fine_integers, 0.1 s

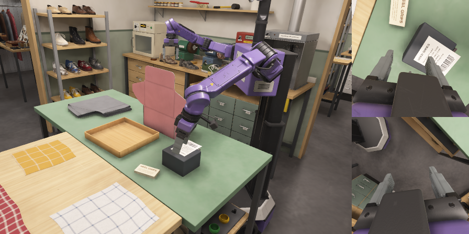R 527 -306 292, 0 17 -98, 100 3 1, 79. L 539 607 130, 21 -11 -97, -46 -89 0, 72. Base. Camera 643 1410 607, -9 -91 -41, -100 8 5
52739,-30601,29237,-20968,-21671,-1907,7900,53898,60745,13028,29726,-7229,3644,7249,0,0,0

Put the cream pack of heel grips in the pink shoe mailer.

52682,-30605,29281,-20964,-21671,-1907,7900,53833,60744,13084,29728,-7230,3639,7249,5150,0,1
